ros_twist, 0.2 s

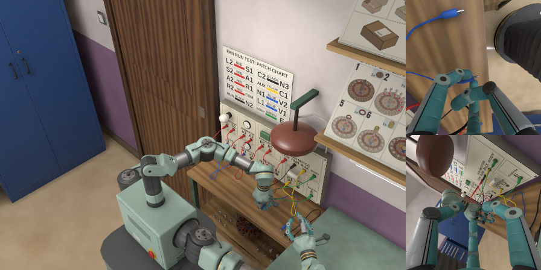R 484 -316 214, 60 78 15, 9 12 -99, 39, tips 0 -28 147, 24 14 147, -24 13 147. L 517 -93 73, 0 5 -100, -94 -35 -2, 19, tips 0 -28 101, 12 -4 145, -11 -5 145. Base. Camera -454 -900 1551, 49 60 -63, 74 -67 -7

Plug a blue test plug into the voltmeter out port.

right_twist: {linear: {x: 0.000, y: 0.000, z: 0.000}, angular: {x: 0.00, y: 0.00, z: 0.00}}
right_gripper: {position: 0.039}
right_thumb: {thumb_x: 0.000, thumb_y: 0.000, thumb_z: 0.000}
right_index: {index_x: 0.000, index_y: 0.000, index_z: 0.000}
right_middle: {middle_x: 0.000, middle_y: 0.000, middle_z: 0.000}
left_twist: {linear: {x: -0.013, y: 0.077, z: 0.049}, angular: {x: 0.08, y: 0.10, z: 1.31}}
left_gripper: {position: 0.004}
left_thumb: {thumb_x: 0.000, thumb_y: 0.000, thumb_z: 0.000}
left_index: {index_x: 0.000, index_y: 0.000, index_z: 0.000}
left_middle: {middle_x: 0.000, middle_y: 0.000, middle_z: 0.000}
cmd_vel: {linear: {x: 0.000, y: 0.000}, angular: {z: 0.00}}
